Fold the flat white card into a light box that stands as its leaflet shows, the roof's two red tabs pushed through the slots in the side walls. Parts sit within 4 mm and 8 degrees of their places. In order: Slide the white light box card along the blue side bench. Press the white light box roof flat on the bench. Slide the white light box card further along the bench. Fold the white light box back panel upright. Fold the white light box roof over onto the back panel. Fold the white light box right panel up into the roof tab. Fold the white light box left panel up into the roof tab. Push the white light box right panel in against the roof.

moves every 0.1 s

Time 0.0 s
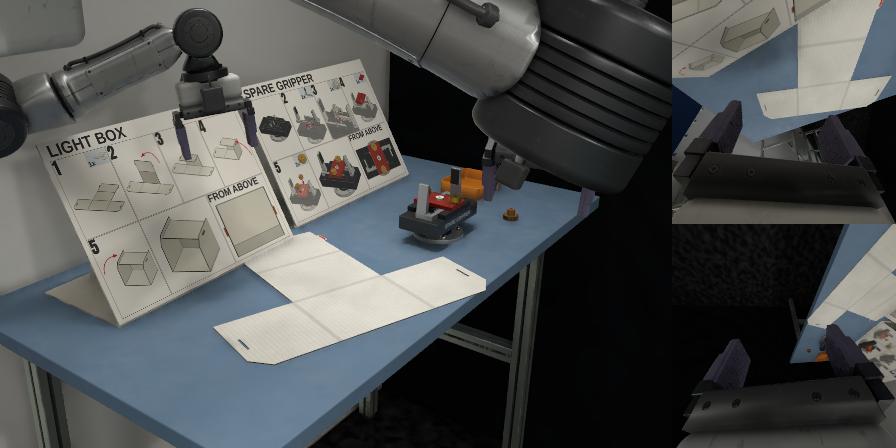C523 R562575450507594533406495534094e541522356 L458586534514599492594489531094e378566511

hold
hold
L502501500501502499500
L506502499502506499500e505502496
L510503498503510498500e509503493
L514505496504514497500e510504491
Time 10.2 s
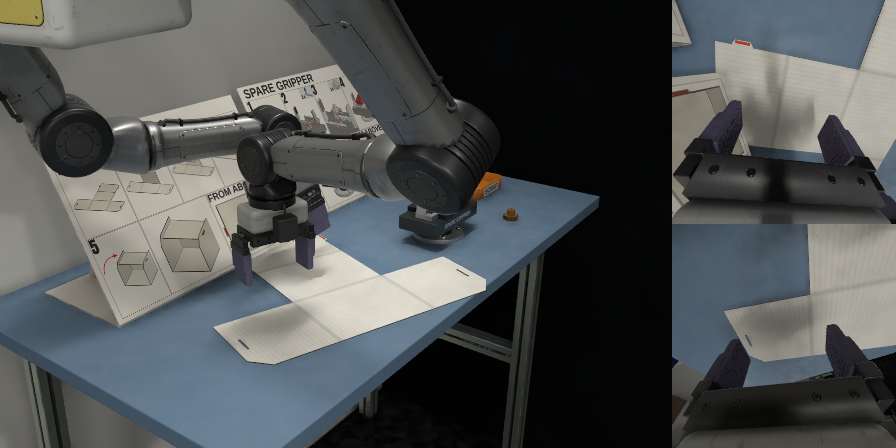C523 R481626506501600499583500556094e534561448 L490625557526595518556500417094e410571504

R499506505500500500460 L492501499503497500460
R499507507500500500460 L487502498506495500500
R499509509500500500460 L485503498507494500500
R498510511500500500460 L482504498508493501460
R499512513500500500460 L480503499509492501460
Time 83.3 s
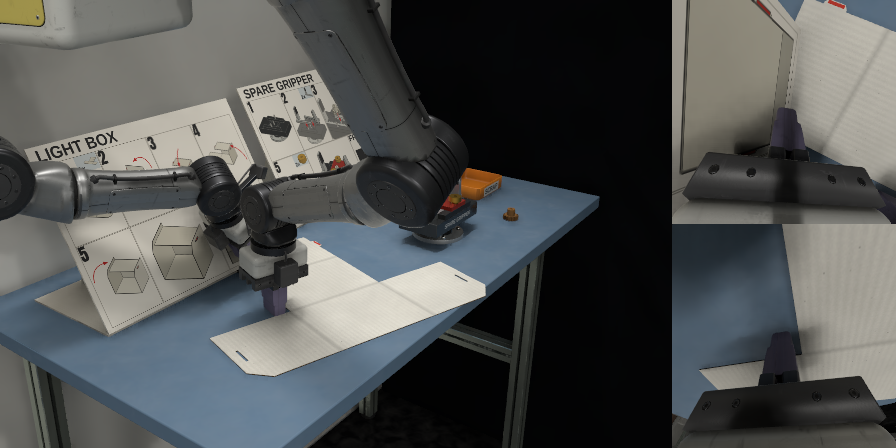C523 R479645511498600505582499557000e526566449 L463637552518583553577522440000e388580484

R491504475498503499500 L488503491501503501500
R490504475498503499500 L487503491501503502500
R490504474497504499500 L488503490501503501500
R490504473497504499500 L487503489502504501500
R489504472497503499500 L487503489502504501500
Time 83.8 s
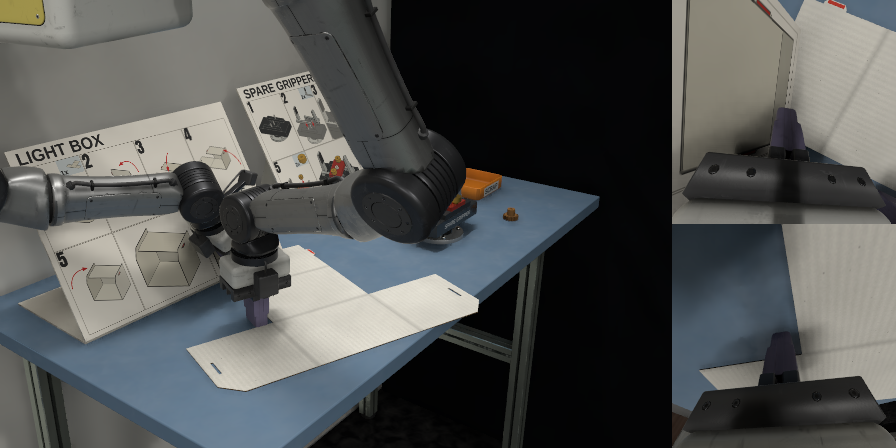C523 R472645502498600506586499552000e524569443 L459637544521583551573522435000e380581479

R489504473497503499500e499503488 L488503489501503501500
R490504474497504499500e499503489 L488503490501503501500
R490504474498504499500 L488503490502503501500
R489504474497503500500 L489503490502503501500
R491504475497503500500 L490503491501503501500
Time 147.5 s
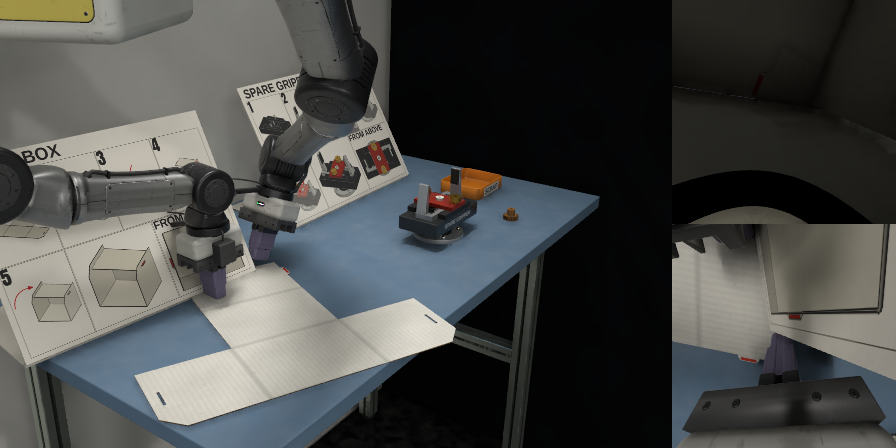C523 R468641553474592470424500565000e504551505 L454644523503600497568500573000e392578473

L506513502501503496500
hold
hold
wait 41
L506513502
hold
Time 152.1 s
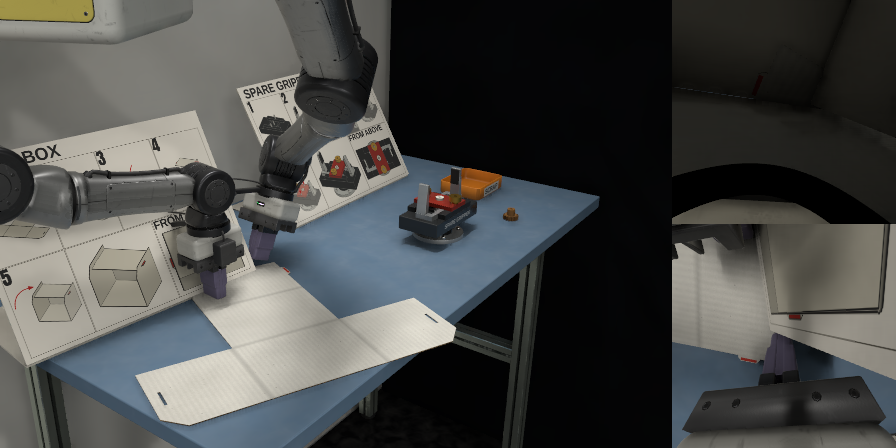C523 R468641553474592470424500565000e504551505 L454644523503600498568500573000e392578473

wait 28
L506513502500502496500
hold
hold
hold
hold
hold
hold
hold
hold
hold
hold
hold
hold
hold
hold
hold
hold
hold
R490504489
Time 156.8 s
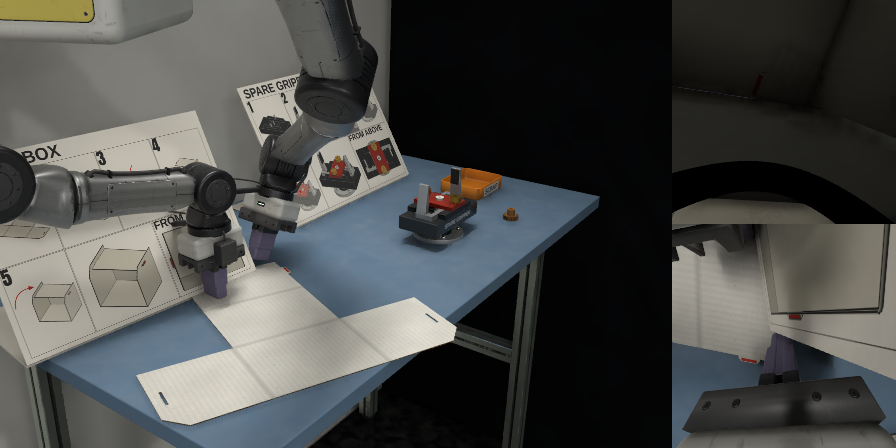C523 R468641553474592470424500565000e504551505 L454644524502600498568500573000e392578473

hold
hold
hold
L506513503
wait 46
R490503489
hold
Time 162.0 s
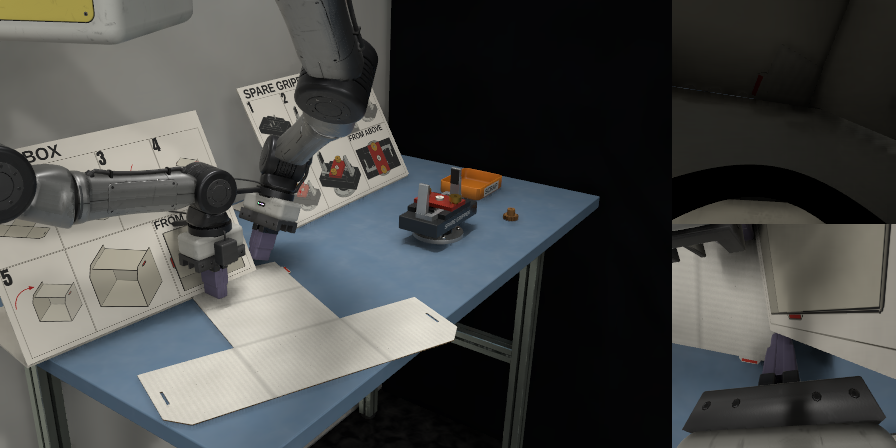C523 R468641553474592470424500565000e504551505 L454644524503600498568500573000e393577473

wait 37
L505513502
hold
hold
hold
hold
hold
hold
hold
hold
L506513503
hold
hold
hold
L506513503501503495500
hold
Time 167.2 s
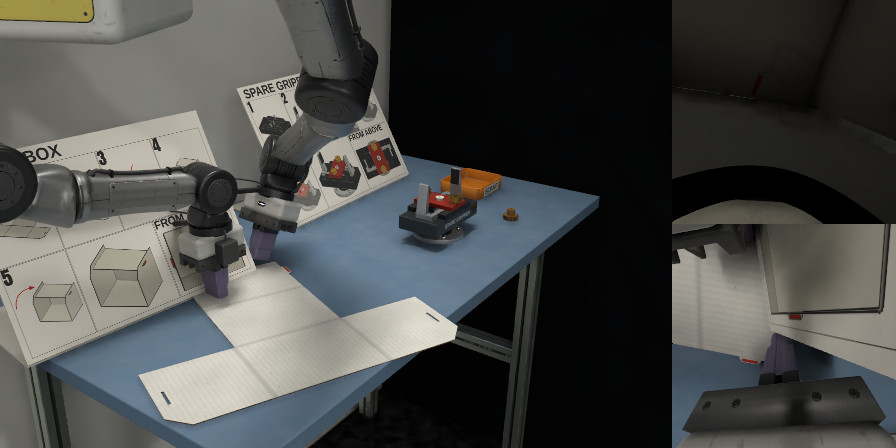C523 R469641553474592470424500565000e504551505 L454644524503600498568500573000e393577474

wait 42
R490504489
hold
hold
hold
L506512502
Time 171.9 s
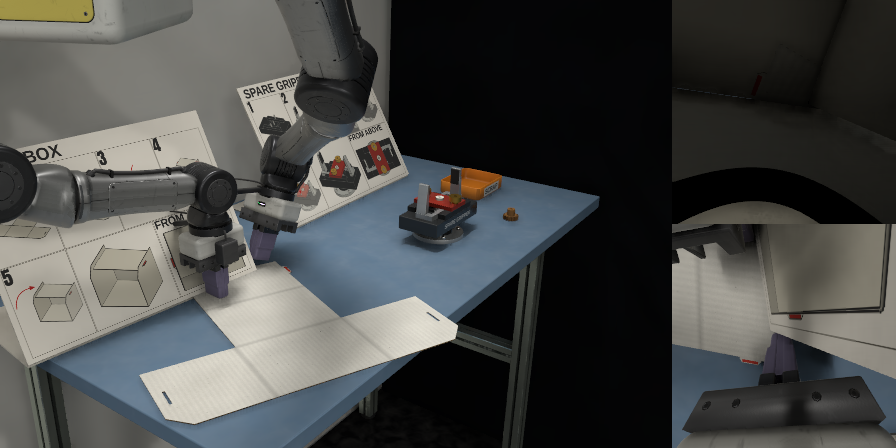C523 R469642553474592470424500565000e504551505 L455644524503600498569499573000e393577474

hold
hold
hold
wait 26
L506512502500502496500
hold
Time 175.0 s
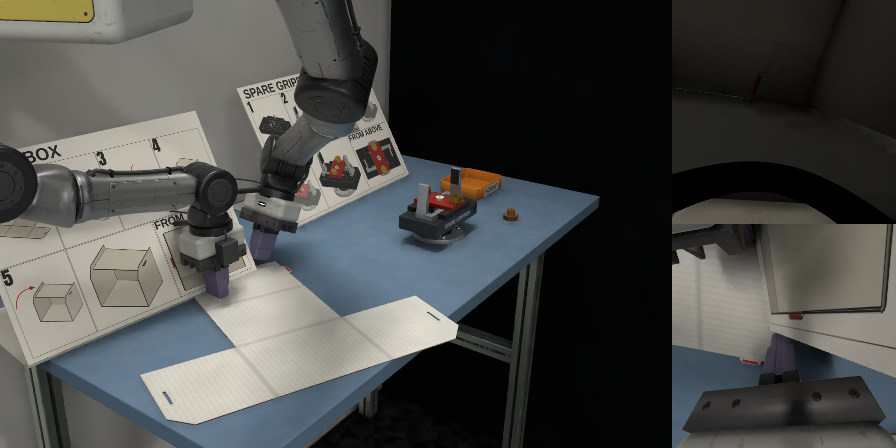C523 R469642553474592470424500565000e504551505 L455644524503600498568500573000e393577474

hold
hold
hold
hold
hold
hold
hold
hold
hold
hold
hold
hold
L505513502
hold
hold
hold
L505513503
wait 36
R490504489
hold
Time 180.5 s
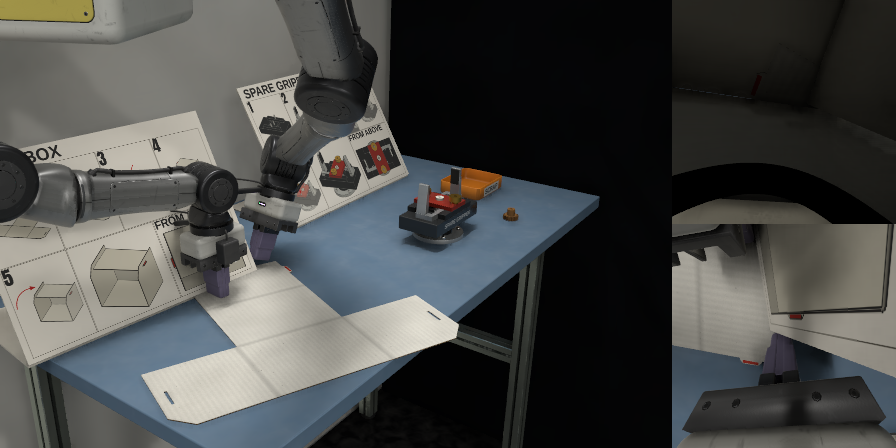C523 R469642553474592470424500565000e504551505 L455644524503600498568500573000e393577474

hold
hold
hold
hold
hold
hold
L505513503501502496500
hold
hold
hold
hold
R489504488
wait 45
L504514503
R489504487
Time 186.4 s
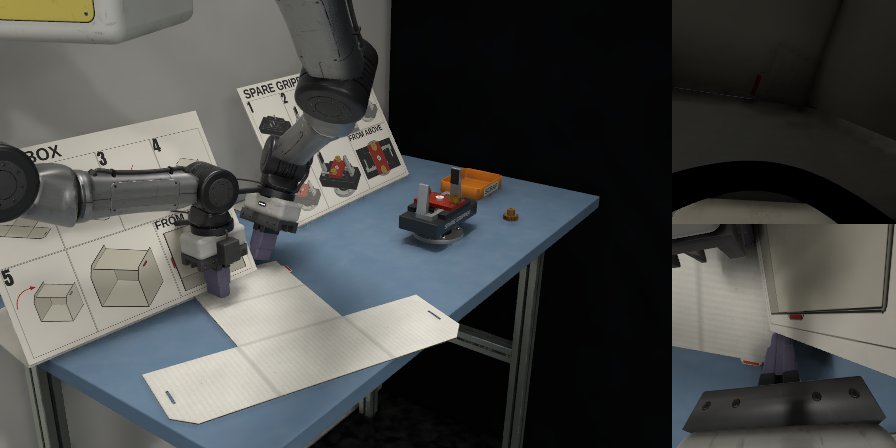C523 R469642553474592470424500565000e504551504 L455644525503600498568499573000e393577474

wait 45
R488504487
hold
hold
hold
hold
L504513503
R488504486
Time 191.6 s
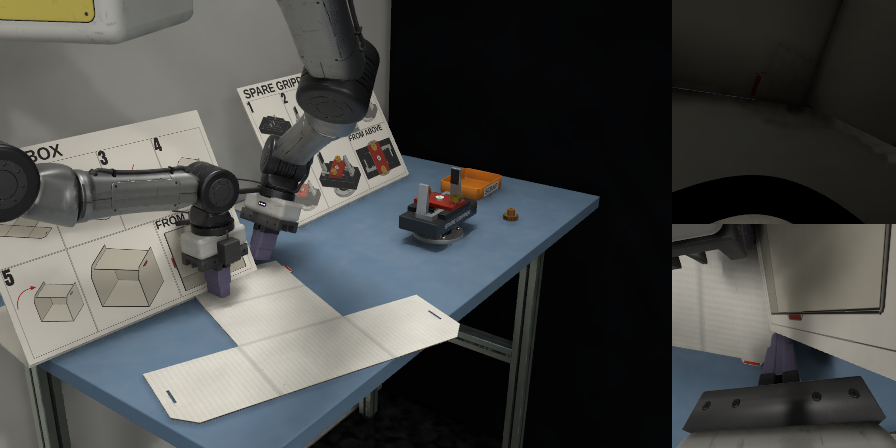C523 R469642553474592470424500565000e505551504 L455644525503600498568500573000e393577474

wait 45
R487505486
hold
hold
hold
hold
hold
hold
hold
hold
hold
hold
hold
hold
hold
hold
hold
hold
hold
hold
hold
hold
hold
hold
hold
hold
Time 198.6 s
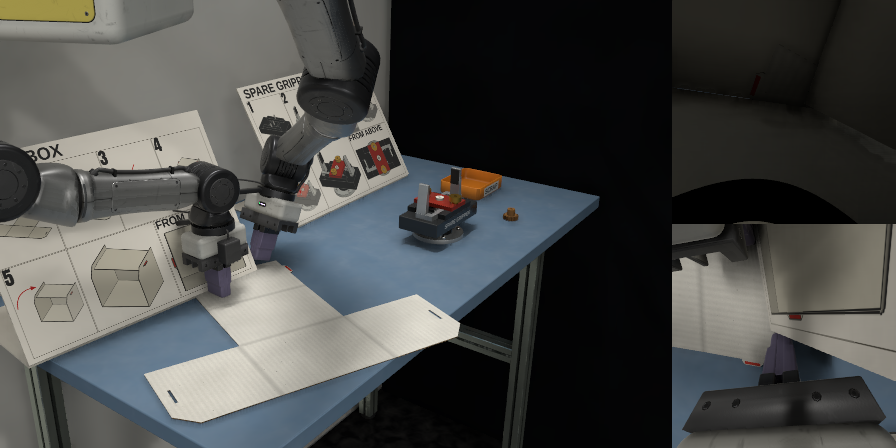C523 R469642553474592470424500565000e505551504 L455644525503600498568499573000e393577474

hold
hold
hold
hold
hold
hold
hold
hold
hold
hold
L504514502500503497500
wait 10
L504513502
hold
R487504485
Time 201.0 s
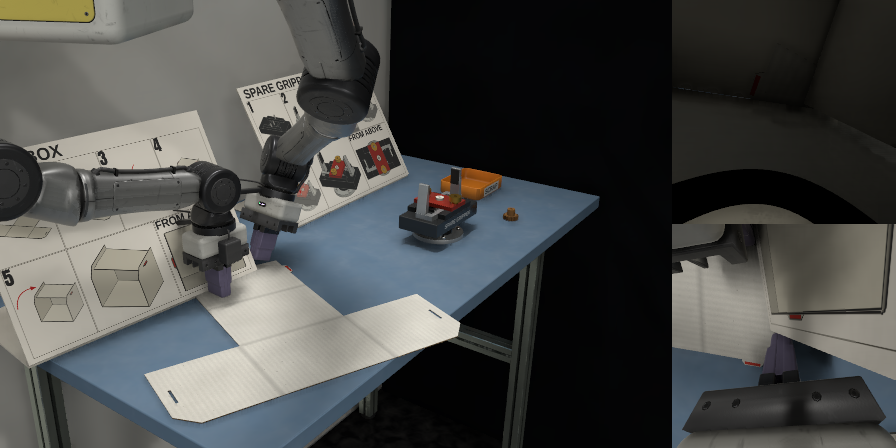C523 R469642553474592470424500565000e505551504 L455644525502600497568500573000e394577475

hold
hold
hold
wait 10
L503513502501502495500
Le498500508
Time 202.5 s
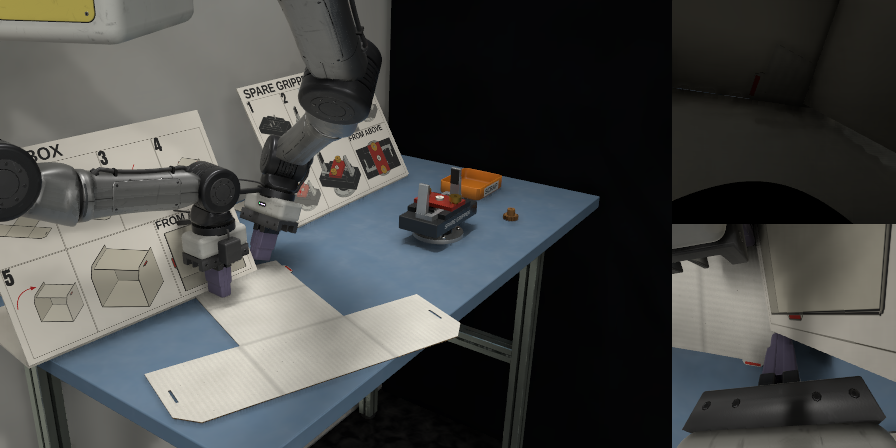C523 R469642553474592470424500565000e505551504 L456644525503600498568500573000e394577474

hold
hold
hold
hold
hold
hold
hold
L503513502
hold
hold
hold
hold
hold
hold
hold
hold
hold
hold
hold
hold
hold
hold
hold
hold
hold
hold
hold
hold
hold
hold
hold
R486505485 L503513503
hold
hold
hold
L504513503
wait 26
R486505485
hold
hold
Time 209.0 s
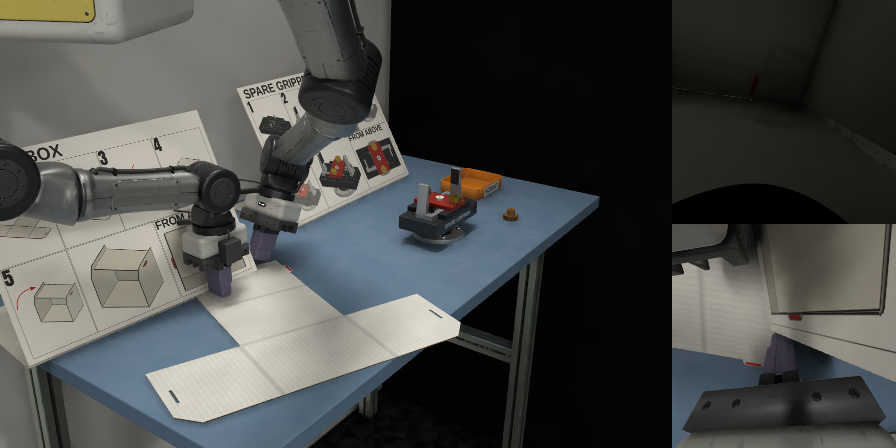C523 R469642552475592470424500565000e505551504 L456644525503600498568500573000e393577475

hold
hold
hold
hold
hold
hold
hold
hold
hold
hold
hold
hold
hold
hold
hold
hold
hold
R486505484
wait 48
R485505484
hold
hold
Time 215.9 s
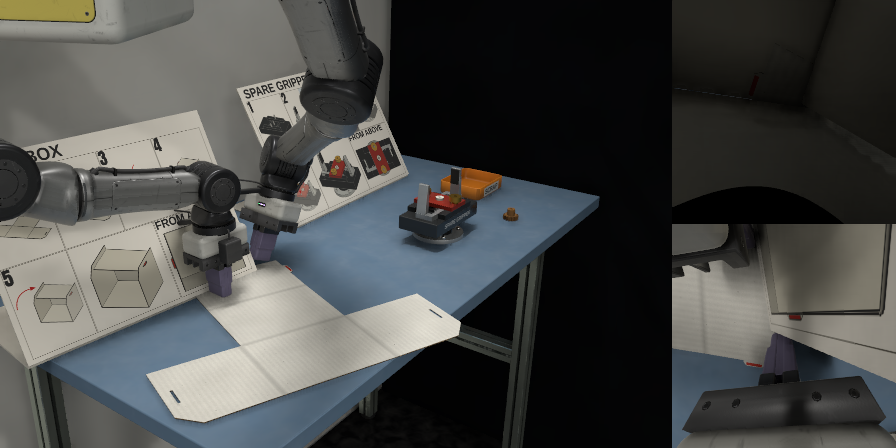C523 R469642552475592471424500565000e506552504 L456644525503600498568500573000e393577475

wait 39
L504513503
L504513503501502497500
hold
hold
hold
R485505484
hold
hold
L503513502
hold
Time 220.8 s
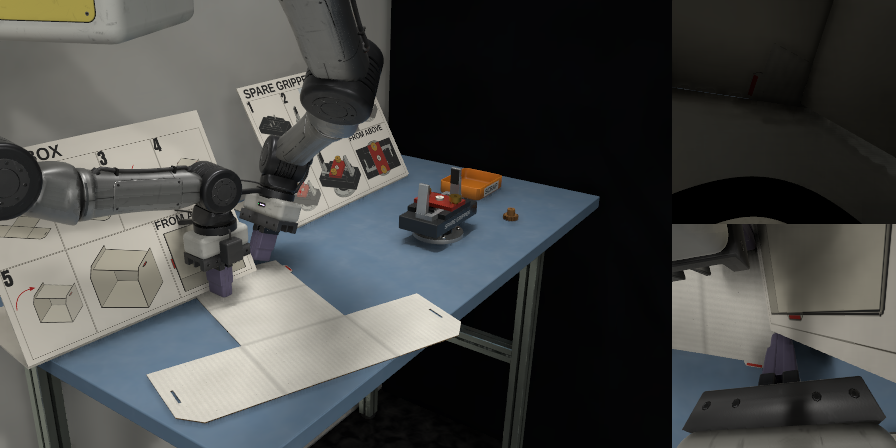C523 R469642552475592470424500565000e506552504 L456644525502600498568500573000e394577476

hold
hold
hold
hold
hold
hold
hold
hold
hold
hold
hold
R485505484
hold
hold
hold
hold
hold
hold
hold
hold
hold
hold
hold
hold
hold
hold
hold
hold
R485505484
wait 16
R485505484 L503513502500503495500
hold
L504513502
R484505483
hold
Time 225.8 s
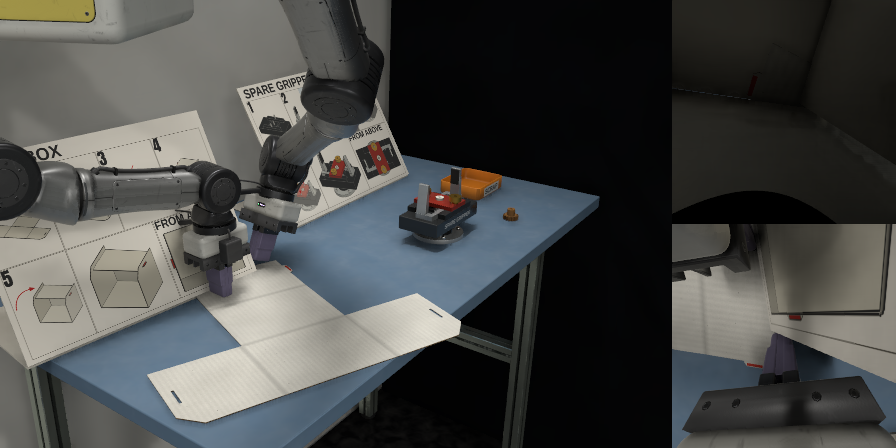C523 R469642552475592471424500565000e506552504 L456644525503600497569500573000e393577476

hold
hold
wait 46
R484506483
hold
hold
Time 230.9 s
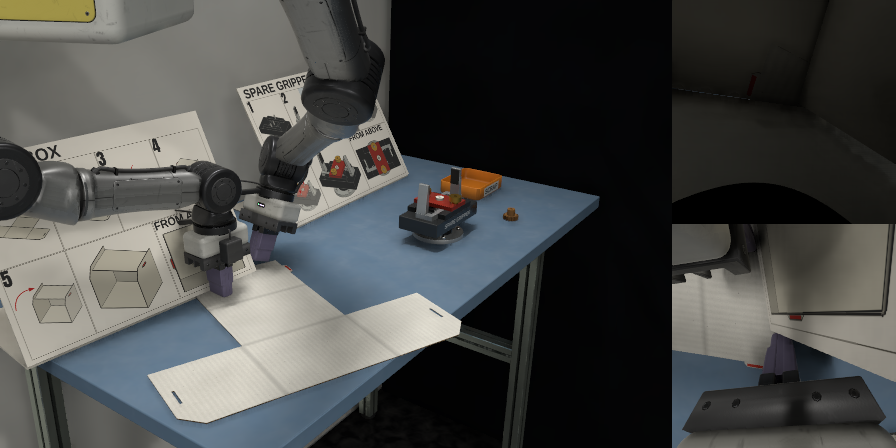C523 R469642552475592471424500565000e506552503 L456644525503600497569500573000e393577476

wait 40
L503514502
hold
hold
R484505483
hold
hold
hold
hold
hold
hold
L503514502501502497500
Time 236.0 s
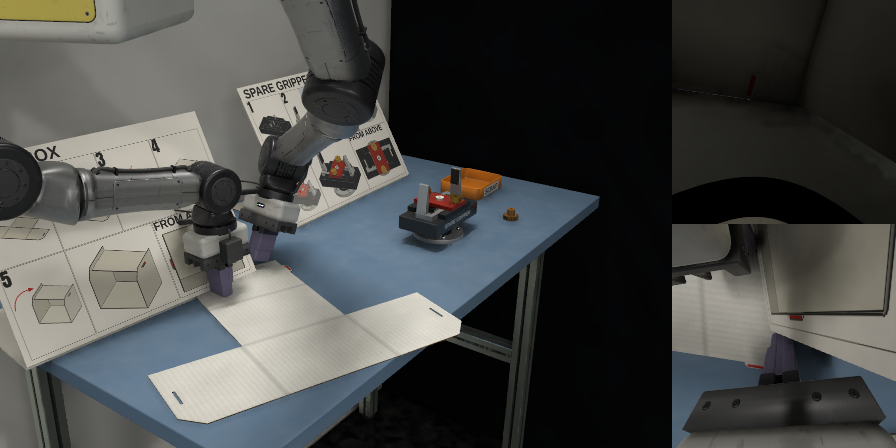C523 R469642552475592471424500565000e506552503 L456644525503600497569500573000e393577476

hold
hold
hold
hold
hold
hold
hold
hold
hold
hold
hold
R484505483
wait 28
R484505483
hold
hold
hold
R484506482
hold
hold
hold
hold
hold
hold
hold
hold
hold
hold
hold
hold
hold
hold
hold
hold
hold
hold
hold
hold
hold
hold
hold
hold
hold
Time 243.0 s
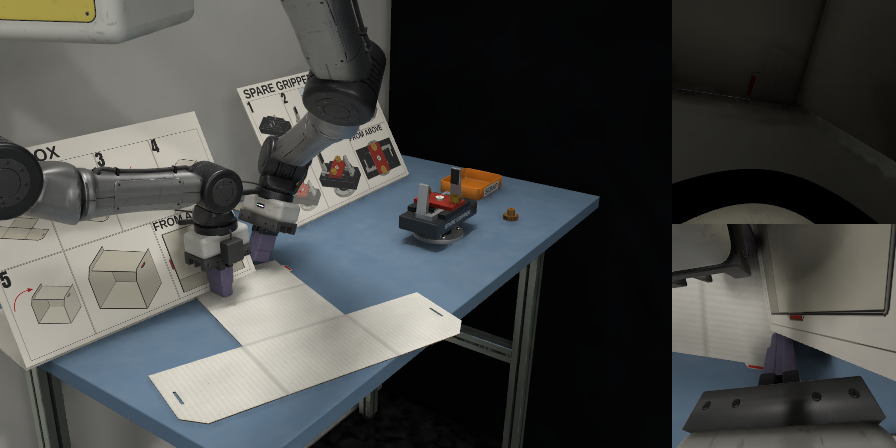C523 R468642551475592471424500565000e507552503 L456644525502600498568500573000e394577476

L503514503500502495500
hold
L503514502501502496500
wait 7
R484505483
hold
hold
hold
hold
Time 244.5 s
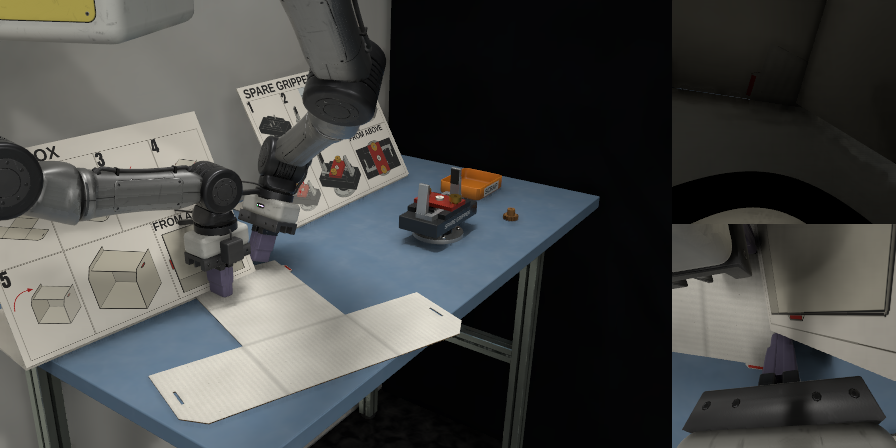C523 R468642551475592471424500565000e507552503 L456644525502600498568500573000e394577475

hold
hold
hold
hold
hold
L503513503
R484505482
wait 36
R484506483
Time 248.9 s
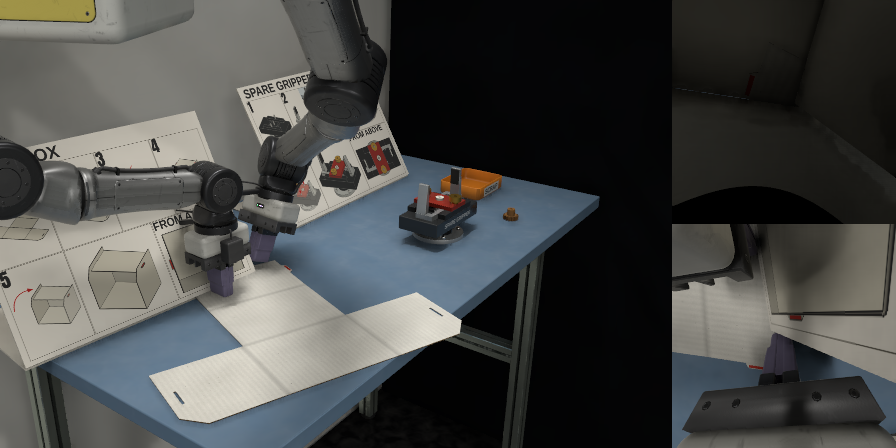C523 R468642551475592471424500565000e507552503 L456644525502600497568500573000e394577476

hold
hold
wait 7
R484505482
hold
hold
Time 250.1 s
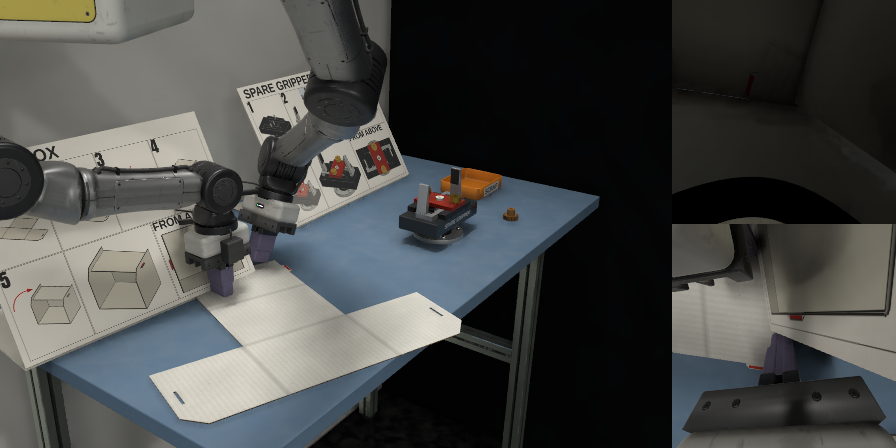C523 R468642551475592471424500565000e507552503 L456644525502600497568500573000e394577476

hold
R483506482
hold
hold
hold
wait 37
